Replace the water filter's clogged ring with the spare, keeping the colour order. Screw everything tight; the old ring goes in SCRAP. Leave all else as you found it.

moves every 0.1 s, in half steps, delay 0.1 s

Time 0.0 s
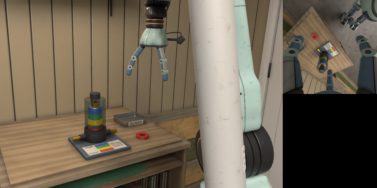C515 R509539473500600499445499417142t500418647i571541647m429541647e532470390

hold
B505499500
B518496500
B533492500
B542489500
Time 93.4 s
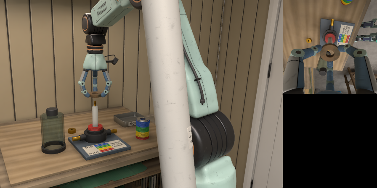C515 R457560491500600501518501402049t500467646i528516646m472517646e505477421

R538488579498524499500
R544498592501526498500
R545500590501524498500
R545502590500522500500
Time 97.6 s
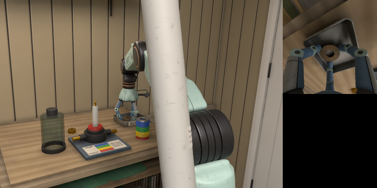C515 R486608553500600500460500408054t500464646i530517646m470518646e506523472

R500466500500496500500i502501500m498501500
R501442496500492500500i502501500m498501500
R504424489500490500500i501501500
R511418470500490500500
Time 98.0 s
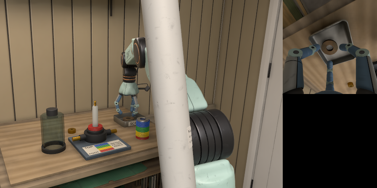C515 R487598553500600500465500406060t500461646i533518646m467519646e507520470

R518426449500492500500
R524442432500492500500
R528460421498494499500
R531472413498494499500
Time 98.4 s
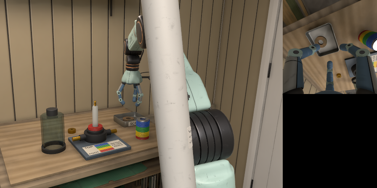C515 R491584541500600501471501404061t500461646i533519646m467519646e508503460

R531482411498494499500
R533488408498494499500
R533496408498494499500
R531502413498494499500
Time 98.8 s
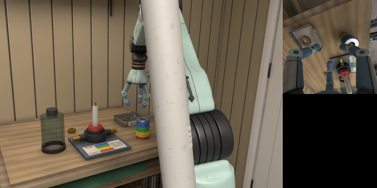C515 R498580521500600501475501403061t500461646i533519646m467519646e511487443

R528506421498494499500
R519514445
R510520472
R504516489
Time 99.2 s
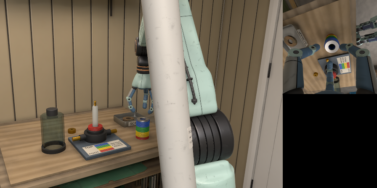C515 R503582506500600500478500402061t500461646i533519646m467519646e514479431

hold
R498502499
hold
hold
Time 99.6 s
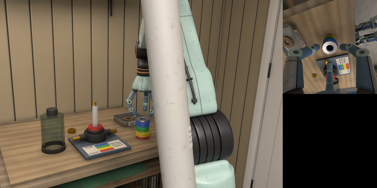C515 R503584506500600500478500403061t500461646i533519646m467519646e514478431

hold
hold
R502516501t500497500i503502500m497502500
R502538501
R500560500500502500500t500497500
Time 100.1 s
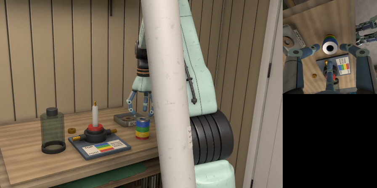C515 R503585506500600500478500403062t500461646i534519646m466519646e514479431

R500572500
R500574500502502501500
R500570500502502501500
R500550500500502500500
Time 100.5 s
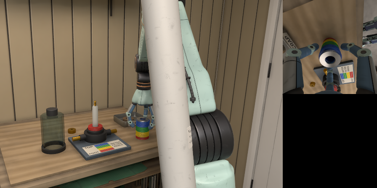C515 R503600506500600500476500403067t500458646i536521646m464521646e512483438

R500532500500502500500
R500522500
R500516500
R500508500
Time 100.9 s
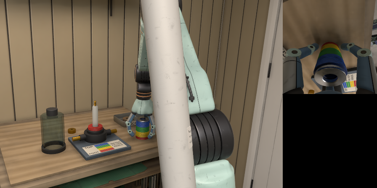C515 R503608506500600500475500403067t500458646i536521646m464521646e511486443

hold
hold
Rt500505500i496498500m504498500
hold
hold
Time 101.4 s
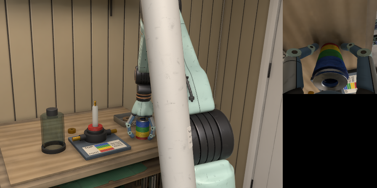C515 R503609506500600500475500403066t500459646i535520646m464521646e511487443

Rt500505500i496498500m504498500
Ri496498500m503498500
Rt500505500m503498500
Rt500505500i496498500m503498500
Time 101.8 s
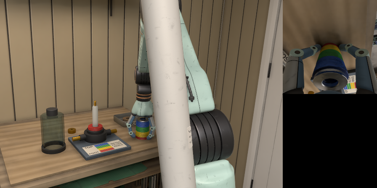C515 R503609506500600500475500403055t500465646i531518646m469518646e511487443

Rt500499500i501500500m503498500
Rt500501500i500499500m500500501
Rt500506498i493495498m506496498
Rt500513496i485491495m513493495
Rt500516495i481489493m518490493
R498496499
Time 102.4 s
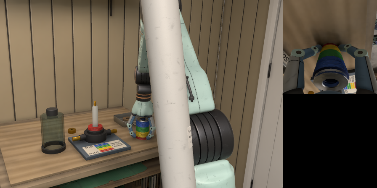C515 R503609506500600500475500403050t500468646i529517646m472516646e511487443

R500478500m516490494
R500456500
R499434497500498500500
R495416496500494500500
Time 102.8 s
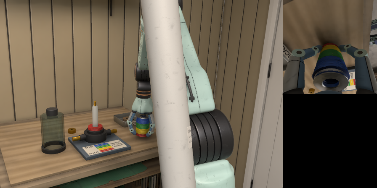C515 R503604506500600500475500403049t500469646i528517646m473516646e511485441

R489408496500494500500
R483410494498492499500
R474410491498490499500
R462414487500488500500
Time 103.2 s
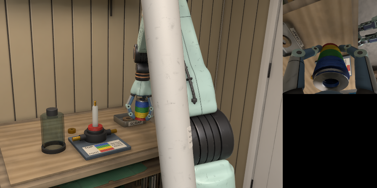C515 R501586505500600500480500402049t500469646i528517646m472516646e513479431

R450422485500484500500
R437428480500480500500
R426444476498478499500
R416456473498476499500
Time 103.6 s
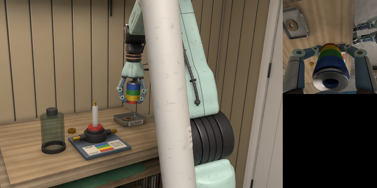C515 R490568501500600501492501400048t500469646i528518646m473516646e512475423

R413470471500474500500
R405480469499472502500
R407494469499474502500
R413504471499476502500
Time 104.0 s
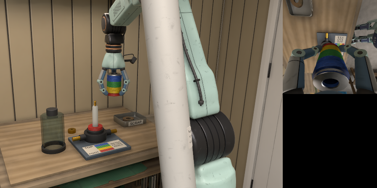C515 R471561495500600501511501401048t500469646i528518646m473516646e509475420

R439514481499484502500
R465520490499490502500i483488493m516492494
R486516497
hold
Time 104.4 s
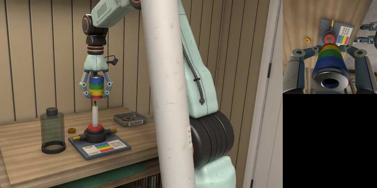C515 R457564491500600500524500403048t500469646i528518646m473516646e504477421

hold
hold
hold
R500514500
R498528499
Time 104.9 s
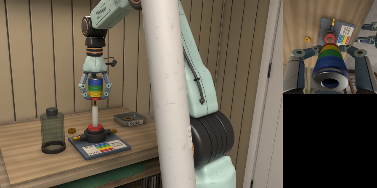C515 R457565491500600500525500403048t500469646i529517646m473516646e504477422

R498532499
R498530499
R500524500
R500522500i483488493m515491495
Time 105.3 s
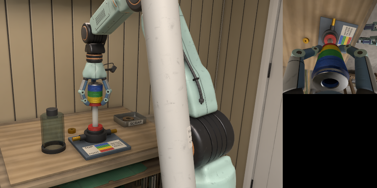C515 R456571490500600500525500403048t500469646i529517646m473516646e503478423

R500524500
R500528500
R500534500
R500540500
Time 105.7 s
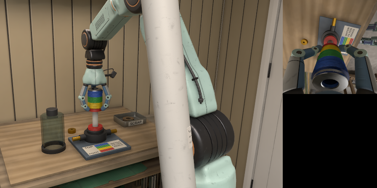C515 R456577491500600500525500403048t500468646i529517646m473516646e502479425

R500542500
R500540500
R500538500
R500536500
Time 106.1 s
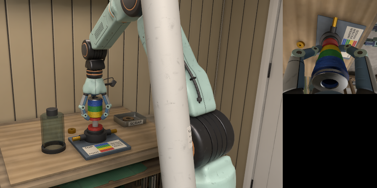C515 R456586491500600500525500403048t500468646i529517646m473516646e500482428

R500530500
R500520500
hold
hold
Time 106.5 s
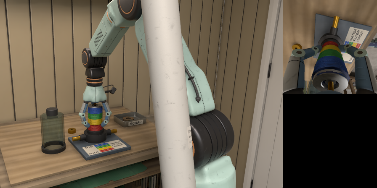C515 R456592491500600500524500403048t500468646i529517646m473516646e498483430

hold
R500502500
hold
Rt500507498i491493497m507495498
R500500500t500501500i499500500m501500500
Rt500498500i502501500m498501500
R500498500t500496500i503502500m497502500
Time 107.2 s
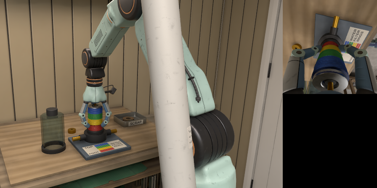C515 R456592491500600500524500403050t500468647i529517646m472516646e498483430

R500488500t500492500i506503500m493504500
R500474500t500492500i506503500
R500452500t500495500i503501500
R500430500500498500500t500499500i501500500
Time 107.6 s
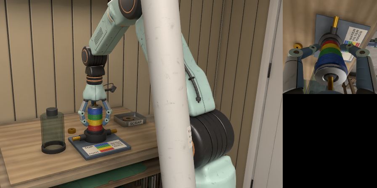C515 R456590491500600500525500403063t500460647i534520646m467520646e499483429

R500414500500496500500
R501408498
R497408501498498499500
R494406506499496497500
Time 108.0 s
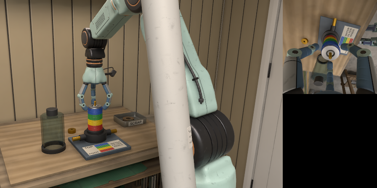C515 R456572490499600501526501404066t500459647i535521646m465521646e503478423

R476420519501494498500
R453450537500492500500
R433478553498492499500
R424504560500492500500
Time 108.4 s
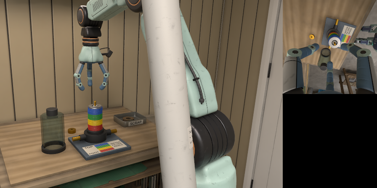C515 R451555495500600501530501405066t500459647i535521646m465521646e501480425

R424530558500492500500
R436554550499492502500
R447572541499494502500
R460586530502494501500
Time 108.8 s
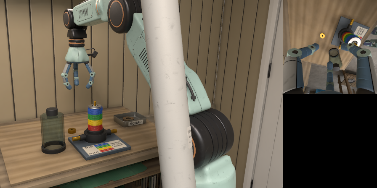C515 R436560507501600499536499407066t500459647i535521646m465521646e490494439

R471596522
R481598517501496503500
R488596511
R492590506502498501500
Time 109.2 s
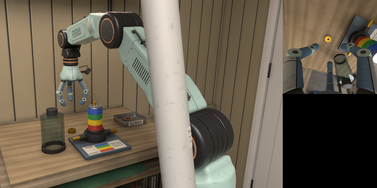C515 R429580512500600500539500408066t500459647i535521646m465521646e483504446

R495576502
R497556501
R499530502
R500514500
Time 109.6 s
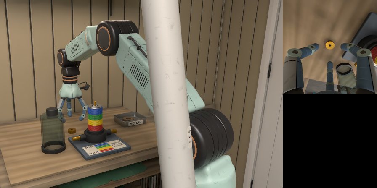C515 R428596513500600500540500408066t500459647i535521646m465521646e481509448

hold
hold
hold
hold
R501520498t500505500i496498500m504497500
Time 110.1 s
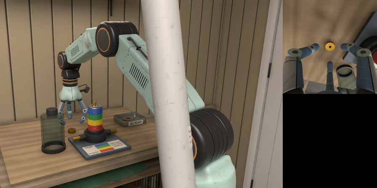C515 R428598513500600501540501408066t500459647i535521646m465521646e481510448

R501540498498500499500
R500544500t500505500i496498500
R500538500t500505500i496497500m504498500
R501530498i496497500m504498500
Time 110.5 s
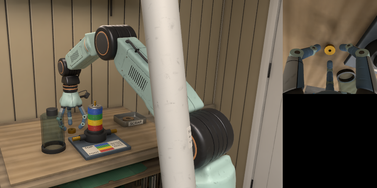C515 R428606513500600500540499408056t500464647i532519646m469518646e480512450

R500520500
R500510500t500507498i491495498m509495498
R500504500t500503499i496498499m503498499
Rt500499500i501501500m499500500
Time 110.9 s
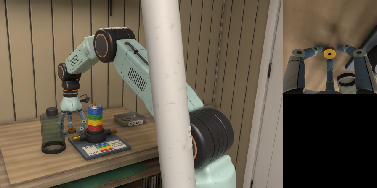C515 R428609512500600500540500408043t500471646i525514646m475515646e479514451

Ri504502501m496502501
Rt500503501i498499501m502499501
Rt500503501i497498501m502499501
Rt500504501m503498501
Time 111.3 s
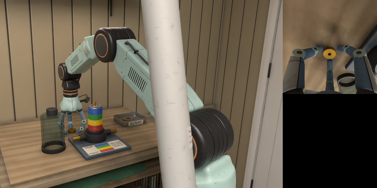C515 R428609512500600500540500408044t500471646i526515646m474515646e479514450

Rt500505500i496498500m504498500
Rt500506500i495497500m505498500
Rt500506500m505497500
Rt500501500i496497500m505497500
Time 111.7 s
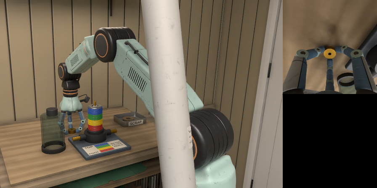C515 R428609512500600500540500408035t500476647i521512647m476514647e479514450

Ri499500500m506497500
Rt500499499i500500499m506496499
Rm507496499
Rm507496499
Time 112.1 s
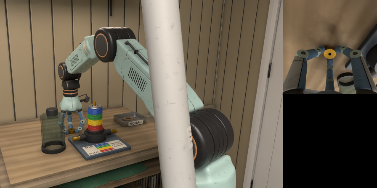C515 R428609512500600499540500408033t500476647i521512647m478513648e479514450

hold
Rm507496499
R501504503t500503499i497498499m506497497
Rt500509497i490494496m513493494
Rt500514494i483490491m519489489
R500498500t500515494i481490491m520488489
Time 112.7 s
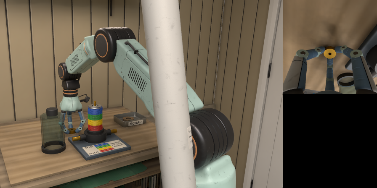C515 R428609512500600499540500408029t500477646i520511646m482511647e479514451

R500480500t500514494i482490491
R500456500502498501500
R502430501
R503408497500498500500
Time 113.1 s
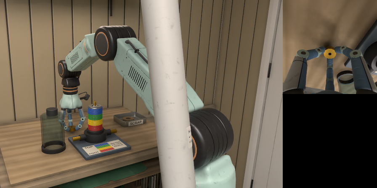C515 R428605513500600500541500409027t500478646i519511646m482510646e480512450

R506400494
R512398491498498499500
R519400488
R528404480
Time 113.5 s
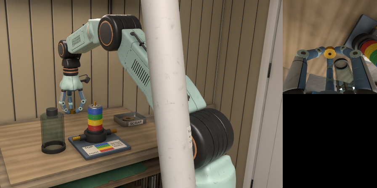C515 R429584511500600500542500409027t500478646i519511646m482510646e483504446

R540410470500500500500
R552424461
R564442450500502500500
R576462442500506500500
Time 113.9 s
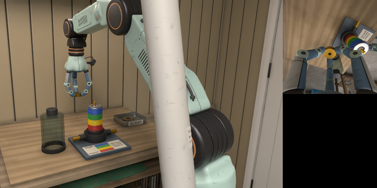C515 R438565505499600500542500409027t500478646i519511646m482510646e491492437

R579484439499506497500
R572504445499506497500
R546520465
R521528484
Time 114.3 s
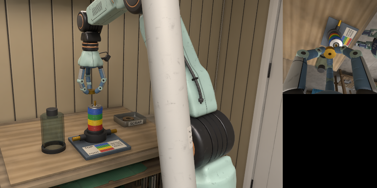C515 R454561493500600501538501408027t500478646i519511646m482510646e503479423

R506522496m518489490
hold
hold
hold
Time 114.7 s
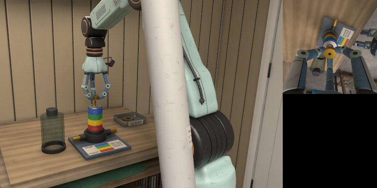C515 R457565491500600500538500407027t500478646i519511646m482510646e504478422

R499500502
hold
hold
hold
R501502498
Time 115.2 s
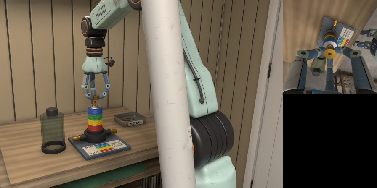C515 R457565491500600500538500407027t500478646i519511646m482510646e504478422

R499504496
R499506497
R498508499
R500512500
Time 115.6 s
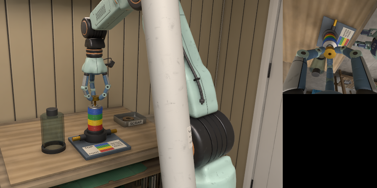C515 R457566490500600500538500407027t500478646i519511646m482510646e504478422

R500512500
R500510500
R500510500
R500510500
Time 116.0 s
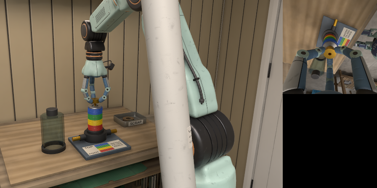C515 R457569490500600500538500407027t500478646i519511646m482510646e503478423

R500510500
R501510498
R501510498
R500510500
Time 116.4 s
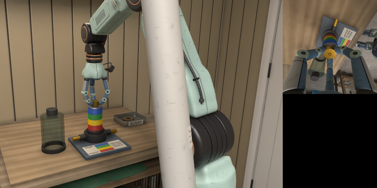C515 R457570490500600500538500407027t500478646i519511646m482510646e503478423

R500500500t500514493i482491491m518490491
hold
hold
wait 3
R500500500499546502500
